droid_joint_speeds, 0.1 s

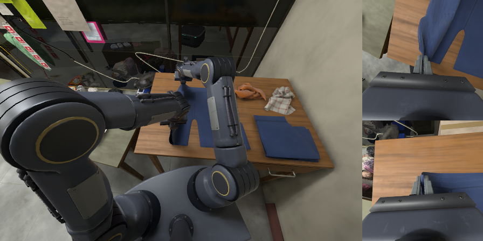R joints -4 60 -12 62 -29 27 35, 739 -247 870, 54 -10 -83, -29 -96 -7, 8. L joints -61 41 -12 105 -28 48 60, 370 -72 950, 27 9 -96, -15 -98 -13, 3. Torso joints 505. Base. Head -17 57. Camera 40 -22 1505, 51 -16 -84, -30 -96 0

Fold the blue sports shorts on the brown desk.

[0.02, 0.00, 0.01, -0.02, 0.00, 0.01, -0.02, 0.95, 0.00, 0.00, 0.00, 0.00, 0.00, 0.00, 0.00, 0.99, 0.000, 0.000, 0.000, 0.00, 0.00, 0.00]
